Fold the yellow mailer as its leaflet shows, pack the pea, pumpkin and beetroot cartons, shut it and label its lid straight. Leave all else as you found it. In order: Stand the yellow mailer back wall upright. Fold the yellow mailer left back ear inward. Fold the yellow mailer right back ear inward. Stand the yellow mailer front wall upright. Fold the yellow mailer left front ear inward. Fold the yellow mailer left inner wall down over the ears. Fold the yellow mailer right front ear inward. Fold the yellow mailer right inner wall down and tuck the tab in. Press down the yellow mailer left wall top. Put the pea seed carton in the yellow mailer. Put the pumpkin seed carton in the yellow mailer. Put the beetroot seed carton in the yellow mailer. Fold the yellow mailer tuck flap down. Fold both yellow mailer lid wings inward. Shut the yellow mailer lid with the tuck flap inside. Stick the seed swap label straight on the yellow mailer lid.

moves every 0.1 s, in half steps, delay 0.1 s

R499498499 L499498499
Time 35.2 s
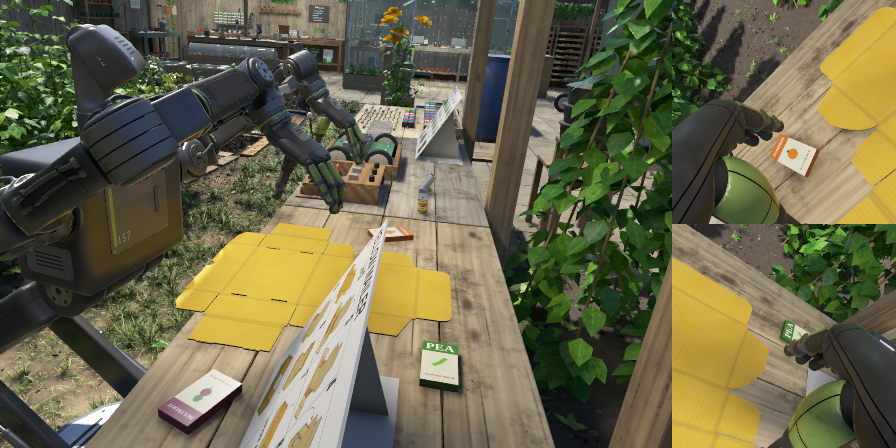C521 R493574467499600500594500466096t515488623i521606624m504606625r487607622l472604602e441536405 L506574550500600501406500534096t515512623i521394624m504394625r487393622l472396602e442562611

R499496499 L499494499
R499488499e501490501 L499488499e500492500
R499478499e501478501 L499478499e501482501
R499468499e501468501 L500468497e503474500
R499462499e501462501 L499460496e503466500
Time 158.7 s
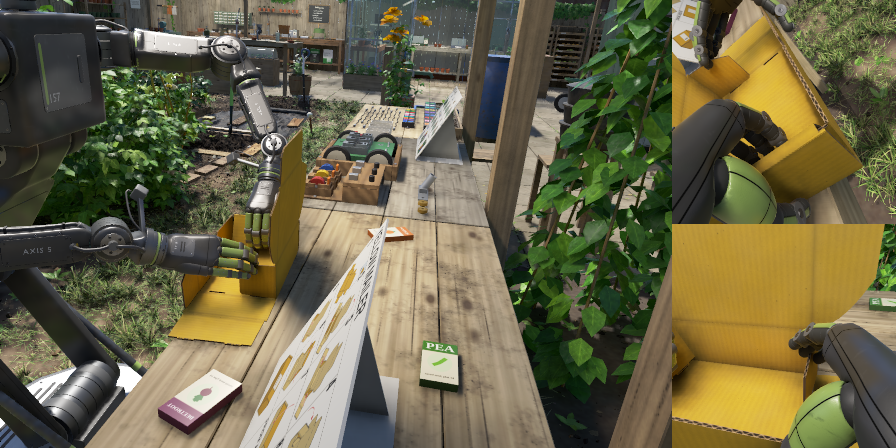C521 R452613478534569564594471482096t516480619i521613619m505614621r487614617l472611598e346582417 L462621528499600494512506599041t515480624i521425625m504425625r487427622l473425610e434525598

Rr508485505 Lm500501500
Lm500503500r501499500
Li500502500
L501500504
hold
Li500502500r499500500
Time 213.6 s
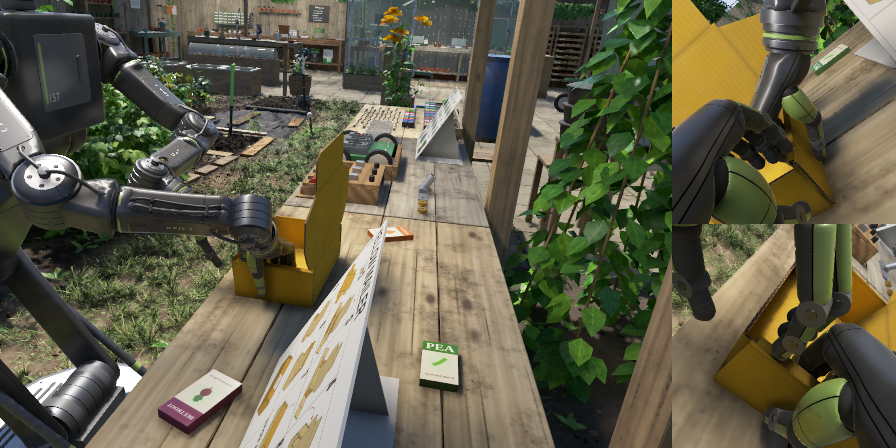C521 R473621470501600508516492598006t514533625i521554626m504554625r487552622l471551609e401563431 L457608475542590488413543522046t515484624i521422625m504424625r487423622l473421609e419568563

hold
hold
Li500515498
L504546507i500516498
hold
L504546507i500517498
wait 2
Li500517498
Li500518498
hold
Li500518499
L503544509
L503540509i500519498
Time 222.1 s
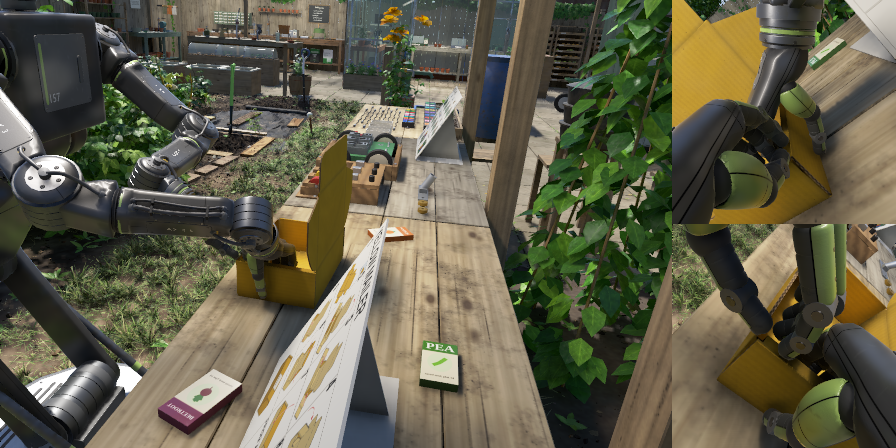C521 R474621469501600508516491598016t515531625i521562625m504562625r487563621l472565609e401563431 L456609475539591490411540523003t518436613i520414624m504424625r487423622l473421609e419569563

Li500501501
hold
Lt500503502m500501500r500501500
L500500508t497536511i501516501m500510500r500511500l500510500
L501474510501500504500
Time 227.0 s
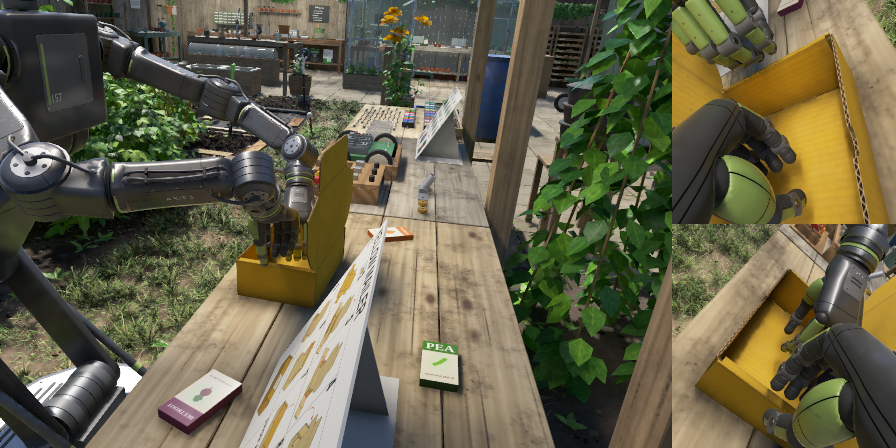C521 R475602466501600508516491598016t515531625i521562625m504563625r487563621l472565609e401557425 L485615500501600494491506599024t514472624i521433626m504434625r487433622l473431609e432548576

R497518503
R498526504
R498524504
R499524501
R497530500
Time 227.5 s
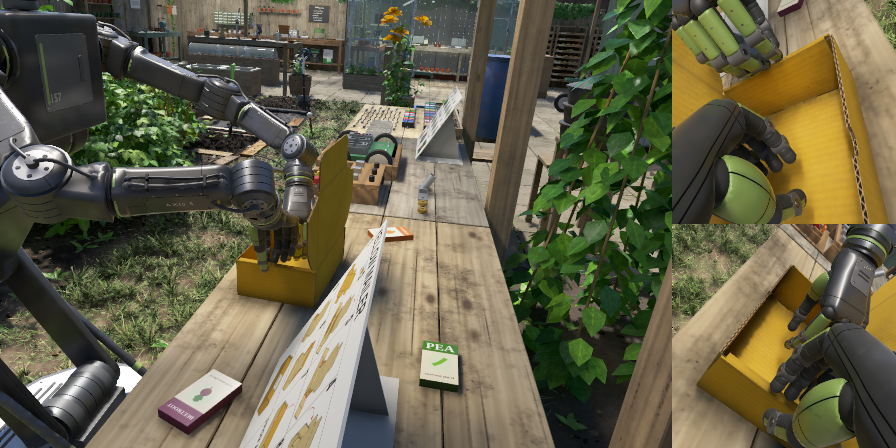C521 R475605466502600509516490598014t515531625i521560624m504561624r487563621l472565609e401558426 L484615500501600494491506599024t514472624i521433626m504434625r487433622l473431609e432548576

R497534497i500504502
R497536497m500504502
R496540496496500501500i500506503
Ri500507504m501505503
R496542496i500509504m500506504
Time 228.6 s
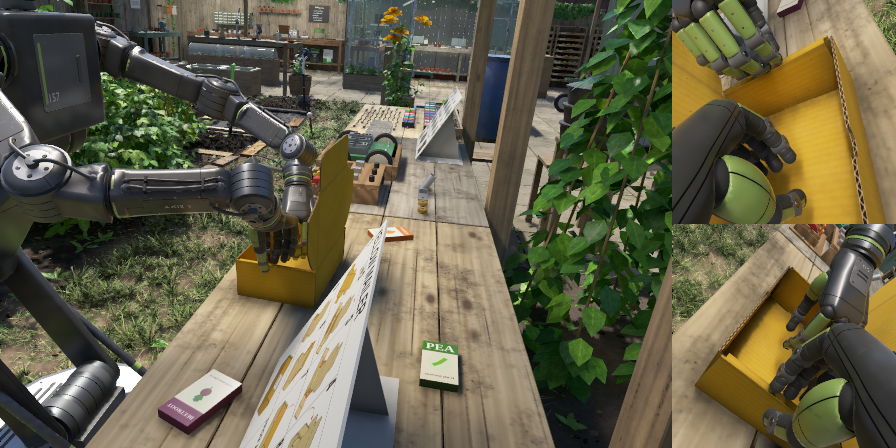C521 R475606466503599511515488598015t515532625i521560625m504562625r487563621l472565609e401558427 L484615500501600494491506599024t514472624i521433626m504434625r487433622l473431609e432548576

R497542497
Ri499513503m499504502
Rm500496498
Ri500515502m500494497
hold
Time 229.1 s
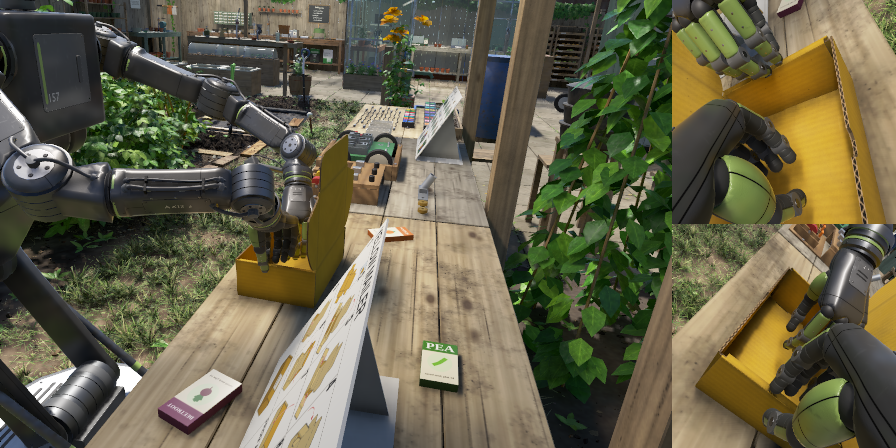C521 R475605466502599512515488598016t515532625i521560625m504566627r487563621l472565609e401558427 L484614500501600494491506599024t514472624i521433626m504434625r487433622l473431609e432548576

hold
R497542500i499515504
Ri499515504
hold
R497544500
Ri500517504
hold
Ri500518504
hold
R497536500i500519503 L504480513500504500500t501496500i500502500m500501500r500504500l500504500
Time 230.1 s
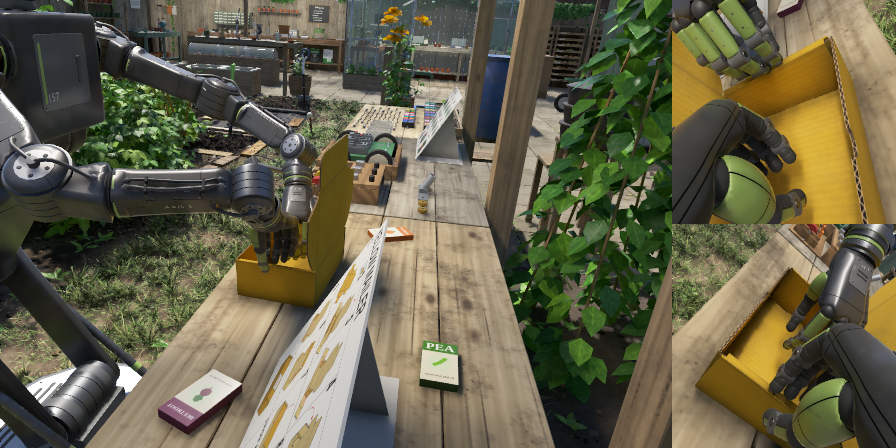C521 R475605466502599512515488598015t515531625i521560625m504563625r487563621l472565609e401558427 L484614500501600494491506599024t514472624i521433626m504434625r487433622l473431609e432548576

R497520500 L506442533497510500500t502485496i500508498m500504499
R497502503496500501500 L511428558496516498500t501495499i500503499m500502500
R497486506499500499500i500517502 L513444581497522500500t501486495i500508497m500505498
R496466504i500492499 L511468591499522501500t499502501i500499500m500501500
R493454501501500499500i500485498 L508484581500518500500t501492498i500504499m500502499e501490524
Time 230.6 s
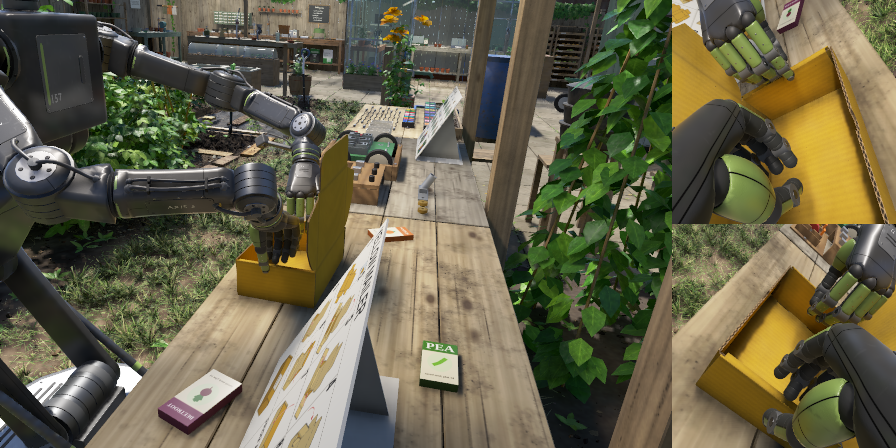C521 R475604466502599511515489598024t515531625i521579628m504562625r487563621l472565609e401558425 L487602514500600492504508600005t516460621i521441623m504438624r487437622l473435609e433543588

R493462501i500486498 L505496569500514500500t502486495i500508498m500504499e500496514
R496480501501500499500i500493498 L508502564500512500500t500504501i500497501m500499500e500500506
L507506551500510500500t498514504i500494502m500499501
L504502524i500495502
Lt499508502m500499501
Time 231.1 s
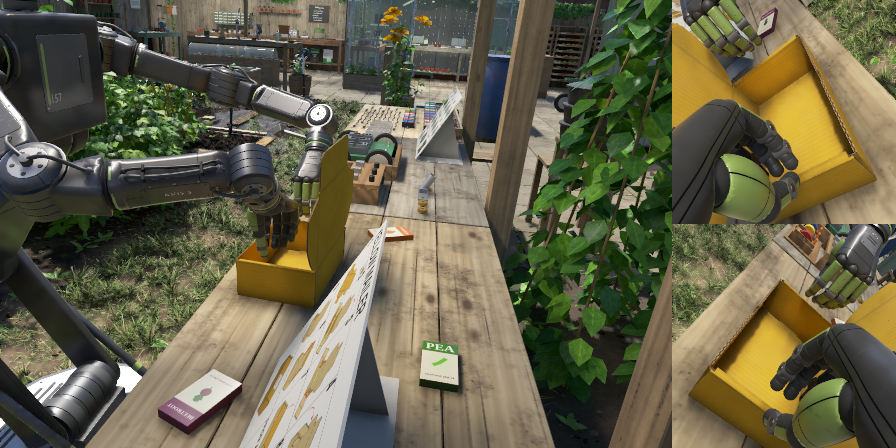C521 R475598466502599512515488598016t515531625i521562625m504562625r487563621l472565609e400556424 L490602530499600491516509598011t515464623i521438625m504438624r487437622l473435609e432542592

hold
hold
hold
hold
L496498501
hold
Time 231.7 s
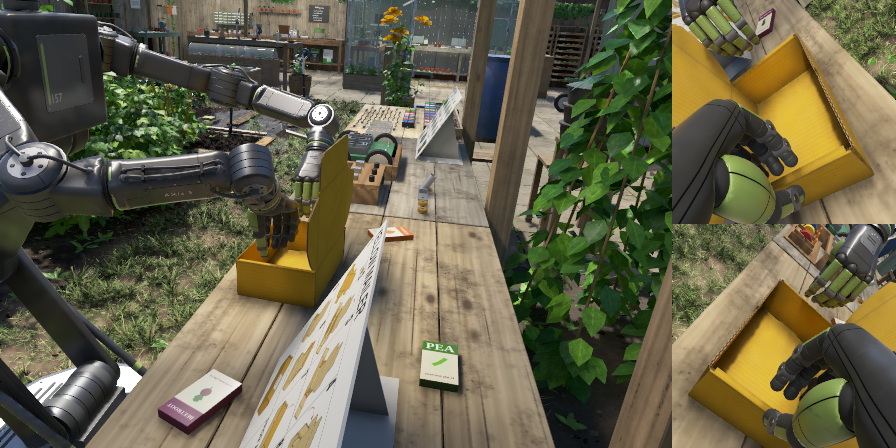C521 R475598466502599512515488598016t515531625i521562625m504562625r487563621l472565609e400556424 L490602530499600492516508598016t515469624i521438625m504438625r487437622l473435609e432542592

L496498501
hold
hold
L497504503
L498516504
L498524504
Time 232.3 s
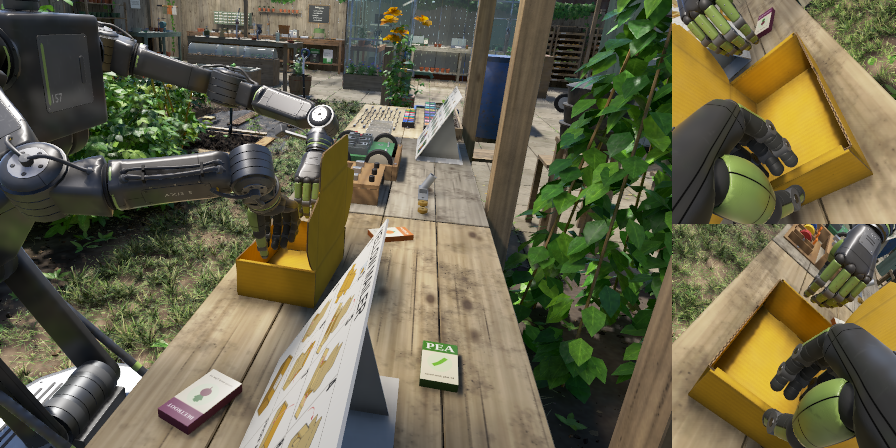C521 R475598466502599512515488598016t515531625i521562625m504562625r487563621l472565609e400556424 L489603531499600492516508598016t515469624i521438625m504438625r487437622l473435609e432542592

L497524503
L496524504
L497528506m500498502
L497532506
R501500501 L497534508
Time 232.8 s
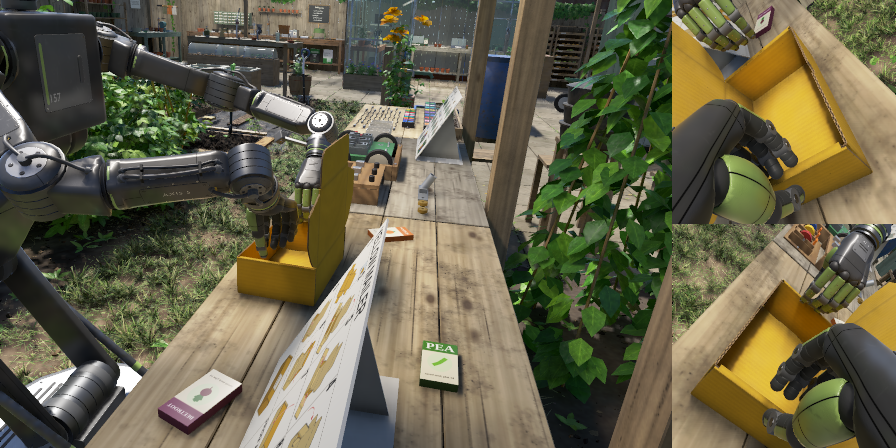C521 R474598466503599512515488598016t515531625i521562625m504562625r487563621l472565609e400556424 L490606530500600490516510598013t515469624i521438625m504443620r487437622l473435609e432545590

L495536510
L495536510m499489508
L494534508m499485511
L494536508m499482512
L494538508m499479513
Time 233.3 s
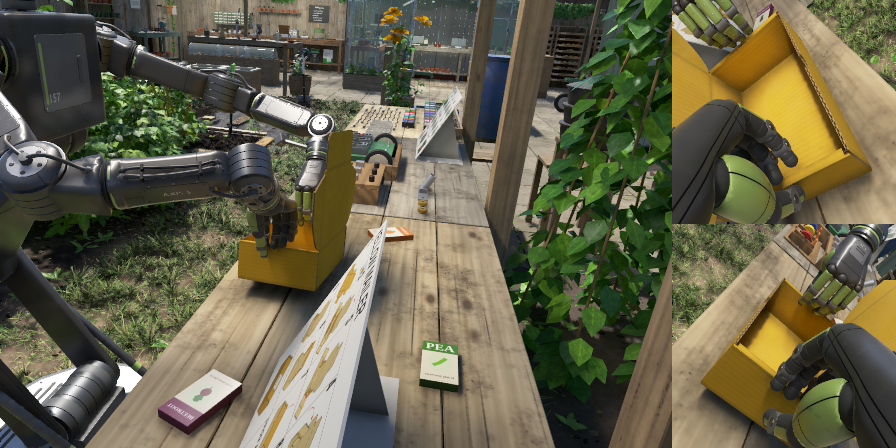C521 R474598466503599512515488598016t515531625i521562625m504562625r487563621l472565609e401556424 L490608530501599490516510598010t515469624i521438625m505450616r487437622l473435609e432546589

L495540510m499476515
L494542511m499475515
Rm500501501 L493542510504500504500m498473515
L494544508m498472515
Lm498471515
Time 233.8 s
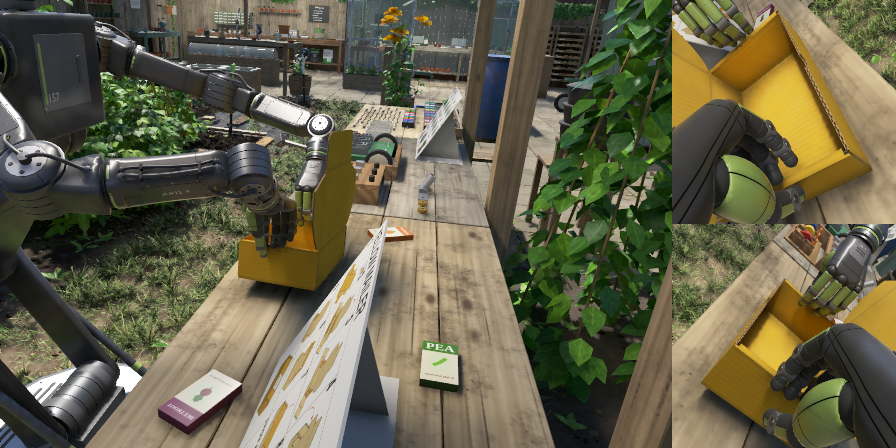C521 R474598466503599512515488598016t515531625i521562625m504562625r487563621l472565609e401556425 L490608530501599490516510598010t515469624i521438625m505450615r487437622l473435609e432546588

Lm498469515
Lm498468515
Lm498467515
Lm498466514
Rm500500499 Lm498466514
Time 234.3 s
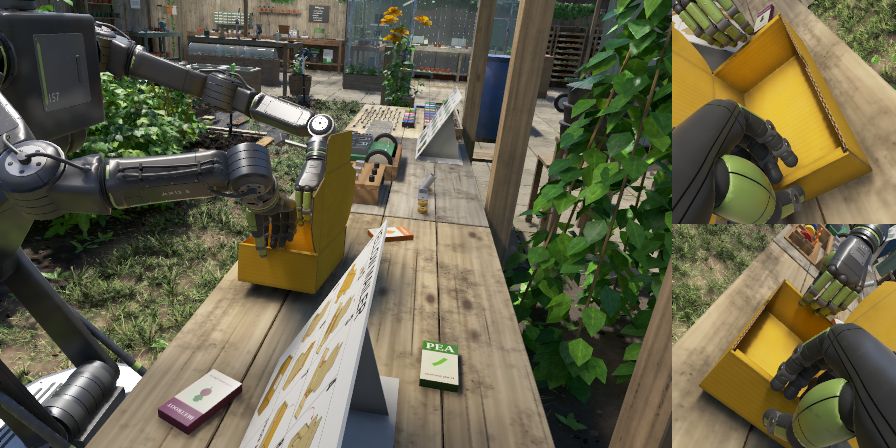C521 R474598466503599512515488598016t515532625i521562625m504563626r487563621l472565609e401556425 L490608530501599490516510598012t515469624i521438625m505447616r487437622l473435609e432546588

L495544510m498467514
hold
Lm498474512
Lm498475512
R500494494500508500500t500488500i500512500m500512500r500511500l501511500 L495536510t500514500i500486499m498460508r501491499l500486500
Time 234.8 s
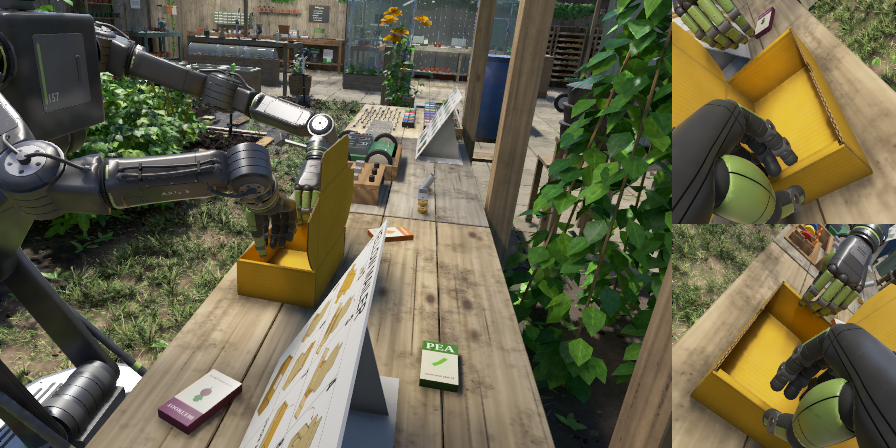C521 R474598466503599512515488598016t515532625i521562625m504563625r487563621l472565609e401556425 L490607529501599489516511598016t515469624i521436626m504440618r487436622l473435609e432546588

R494480479503522497500t500476500i500524500m500519501r500522500l498522500 L497516508506500503500t500526500i499472499m498445505r500473499l499475500
R487472468504532496500t500466499i500533500m500532500r500531501l497530497 L496496504504500502500t500533500i499460497m498438500r500462497l497472497
R483468467504534496500t500474499l500520496 L495472491500500500500i500477499m500467496r500474499l500481495
R477462467504534496500m500516499r500515499l502509497 L496448501500498497500i500492500m501506501r500489500l501490496
R474462470506534495500l502504498 L492454518502492496500m501519504r500500501
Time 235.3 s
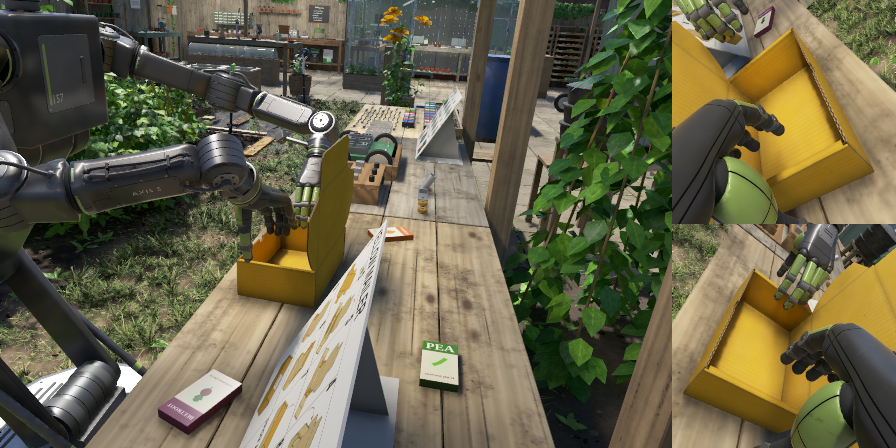C521 R472592460508599513538485591083t515498624i521596626m504595625r487595623l471594607e391557415 L490605529500600490516510598096t515503625i521399624m503381621r488400620l472405607e432545591

R477464470506534495500t500499500i500501500 L496466537503484494500i500502501m501517503
R481466471504534496500 L503480555507476493500
R485468473504532496500e457482466 L509494565510470493500r500501500e483482563
R488470470504532496500 L515512566509468492500e484484553
R492470469504534496500 L522524564507468490500e483498541
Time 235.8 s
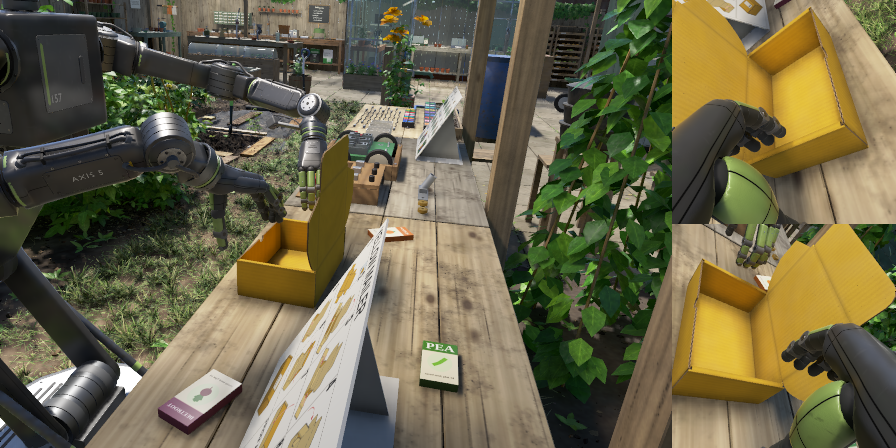C521 R468583451517598513563478574088t515495624i521598625m504598625r487599621l472597606e377555404 L491599542507600497496503600089t515505624i521401625m504401625r487401621l472401605e429540607

R497470470504534496500 L528534562507470490500e484508526
R499472470504534496500 L523530547504478493500
R501472472506534495500 L511514526502488496500
R499472473506534495500
R498472472504534496500 L497498500
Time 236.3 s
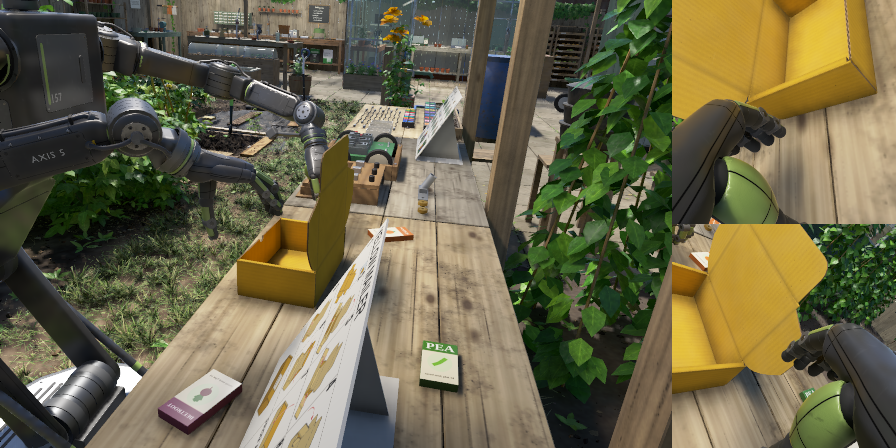C521 R468574442526596511584472546088t515495624i521598625m504598625r487599621l472597606e366549398 L497605554513599503476500597089t515505624i521401625m504401625r487401621l472401605e425541614

R499472470504534496500
R501472472506534495500
R501472472506534495500
R501472472504534496500
R499478479503526497500
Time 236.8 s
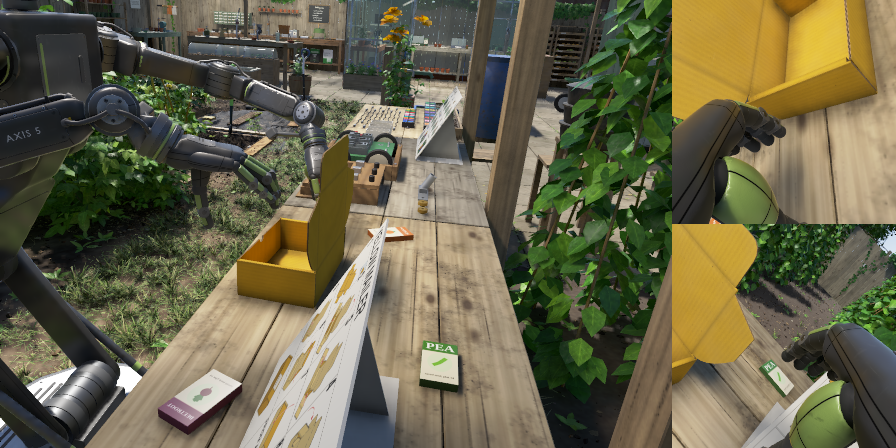C521 R469568434533594506592467519088t515495624i521598625m504598625r487599621l472597606e363547396 L497605554514599503477500597089t515505624i521401625m504401625r487401621l472401605e425541614

R499488493501512499500
hold
R499498501
hold
B503500500
B510500502
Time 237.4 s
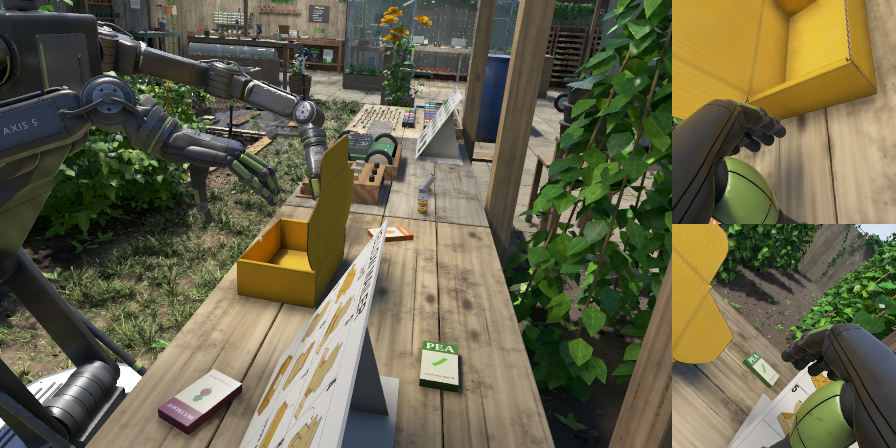C521 R469566432534594504593466511088t515495624i521598625m504598625r487599621l472597606e363547396 L497605554514599503477500597089t515505624i521401625m504401625r487401621l472401605e425541614

B521501505
B532502507
B541502509
B547502510
B550502511
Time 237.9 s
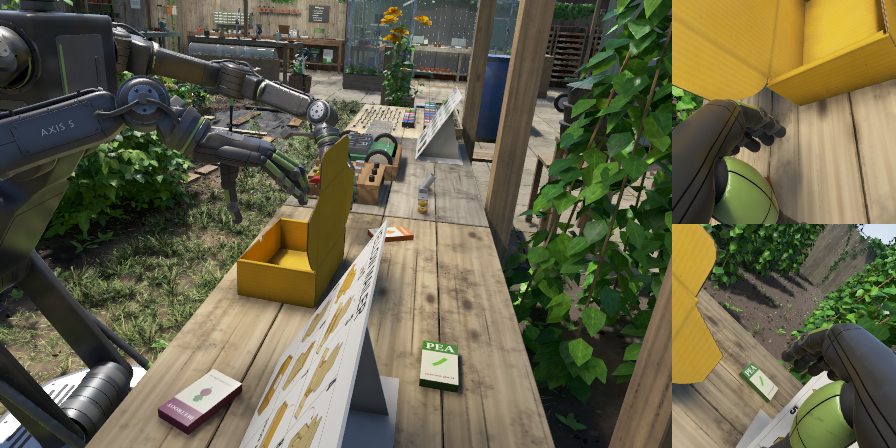C521 R483566434534594505593466513088t515495624i521598625m504598625r487599621l472597606e378547396 L509605556514599504475500597089t515505624i521401625m504401625r487401621l472401605e436541615

B550502511
B547502510
B542502509
B534501507
B524501505
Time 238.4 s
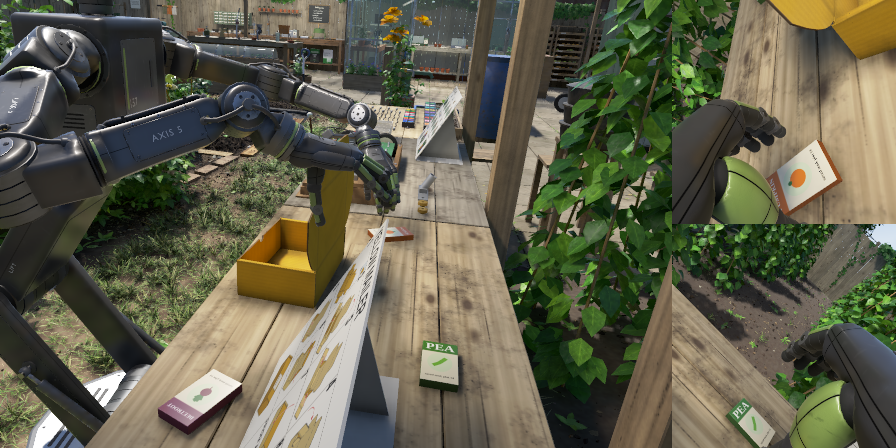C521 R514566438533594506593466516088t515495624i521598625m504598625r487599621l472597606e409547395 L534606561513599504471500596089t515505624i521401625m504401625r487401621l472401605e459541617

B514501503
hold
hold
hold
hold
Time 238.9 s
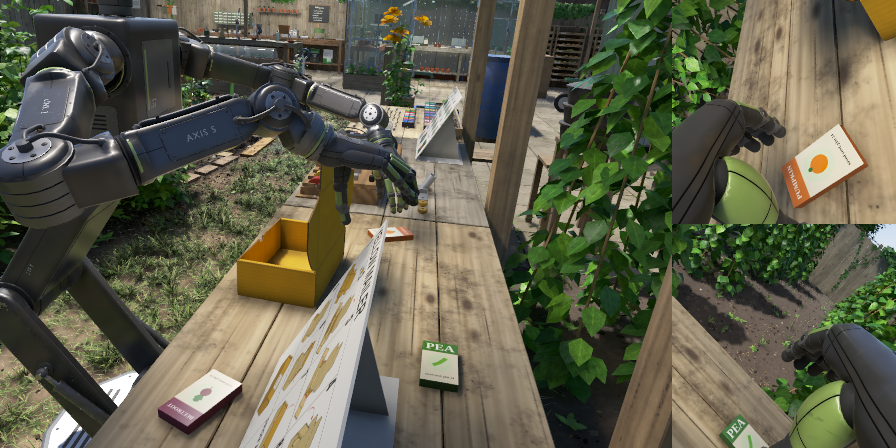C521 R521566439534594506592466517088t515495624i521598625m504598625r487599621l472597606e417546395 L540605563513599504470500595089t515505624i521401625m504401625r487401621l472401605e464540619

hold
hold
hold
hold
hold
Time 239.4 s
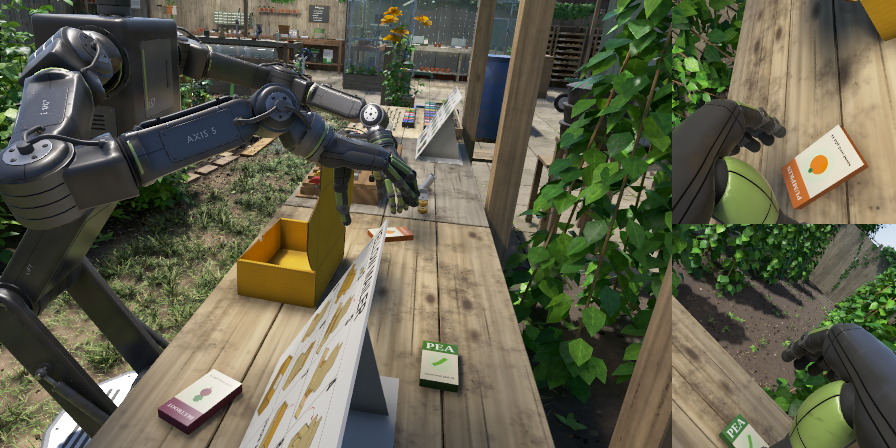C521 R521566439533594506592466517088t515495624i521598625m504598625r487599621l472597606e418547396 L541606563513599504470500595089t515505624i521401625m504401625r487401621l472401605e465541618

hold
R531516498504512507500 L500508489
R565536493507526513500 L503518477
R578546492505530517500 L506522472
R572548489502530517500 L506518475
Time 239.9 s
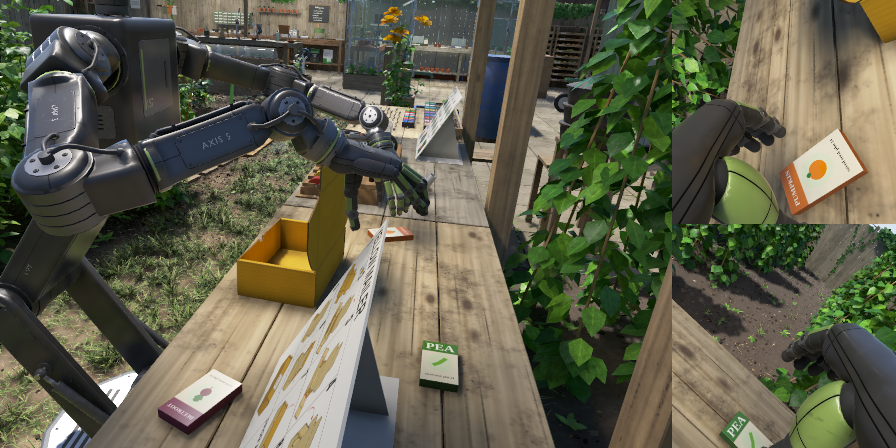C521 R527570438530595506595470508088t515495624i521598625m504598625r487599621l472597606e424551400 L541607560513599504470500595089t515505624i521401625m504401625r487401621l472401605e466542616

R558556486491526517500 L502508484
R547566483480522516500
R543570481475520518500 L496498501
R543574481475518518500
R537576478481512518500
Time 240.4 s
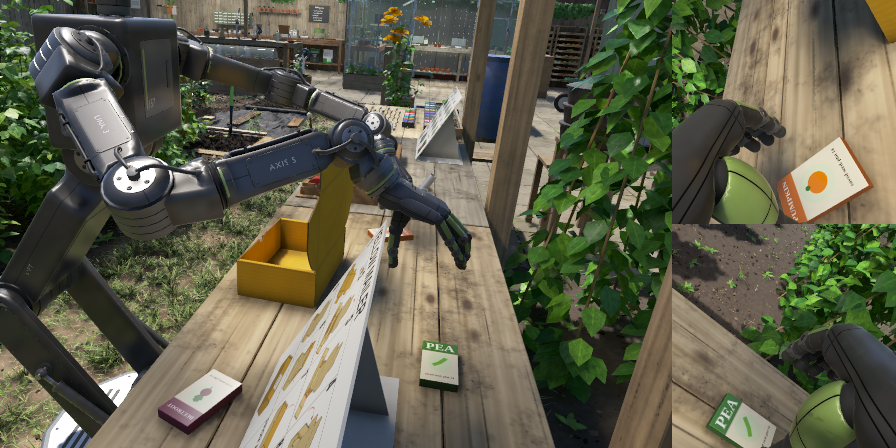C521 R543587433513599491598486488088t515495624i521598625m504598625r487599621l472597606e442557414 L542610557513599504470500595089t515505624i521401625m504401625r487401621l472401605e467544613

R528578477490508515500
R518578475497504514500
R511574476500502511500
R503544486500500506500
R499512496
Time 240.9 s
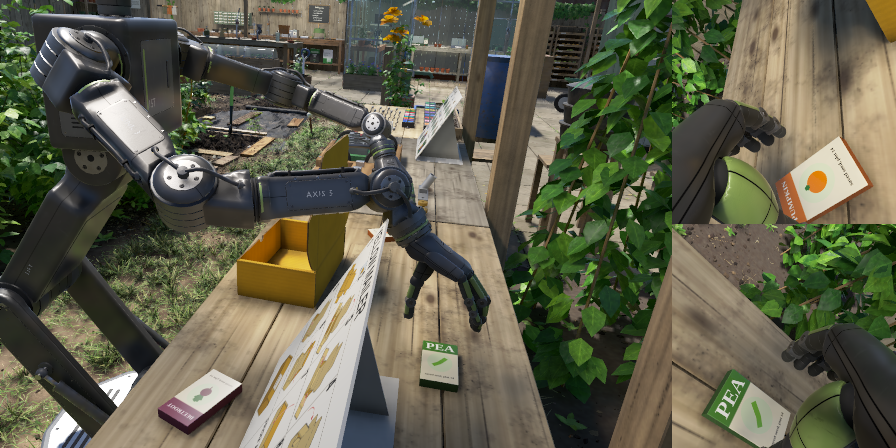C521 R550610426497598483598500482088t515495624i521598625m504598625r487599621l472597606e452559427 L542610557513599504470500595089t515505624i521401625m504401625r487401621l472401605e467544613

R497498500500500500500
R497496500
hold
hold
hold
hold
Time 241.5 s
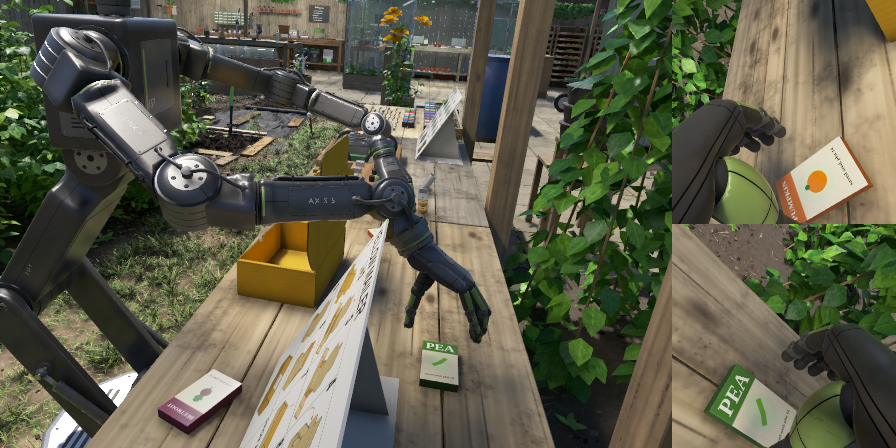C521 R550610426497598483598500482088t515495624i521598625m504598625r487599621l472597606e452559427 L542610557513599504470500595089t515505624i521401625m504401625r487401621l472401605e467544613

R497496500
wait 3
R503530500506502497500t500513500i500488500m500488500r500487500l500489503 L499530501498500504500t500488500i500512500m500512500r500513500l500510504
R506562500511502498500l500489503 L500560500497502506500
R503568500t500512500i500489500m500488500r500488500l500488502 L499566499498502504500t500489500i500511500m500512500r500512500l500509503
R500546500t500511500i500489500m500488500r500488500l500492499 L500546500t500489500i500511500m500512500r500512500l500513501
R496522501t500501500i500499500m500499500r500495500l500499499 L497524500500500500500t500489500i500511500m500512500r500510500l500511500
